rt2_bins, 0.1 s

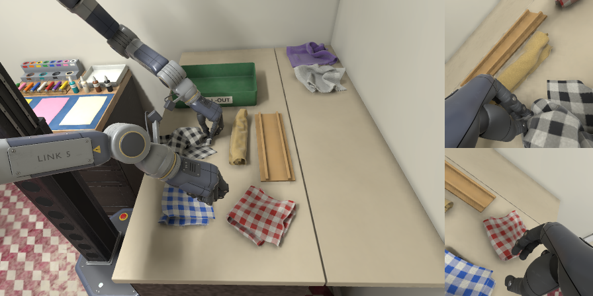R 512 -251 127, -1 10 -99, 100 6 -1, 32, tips 15 23 125, 24 70 126, 6 70 125, -10 41 66, -22 40 59. L 495 81 18, -1 1 -100, -97 23 1, 1, tips 14 -35 126, 24 -49 125, 5 -52 126, -10 -43 56, -22 -42 51. Base. Camera 602 -631 641, -8 71 -70, 100 4 -7

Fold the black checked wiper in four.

0 128 128 128 128 128 128 170 128 128 128 128 128 128 128 128 128 128 128 128 128 128 128 128 128 129 128 128 128 255 128 128 128 128 128 128 128 128 128 128 128 128 128 128 128 128 128 128
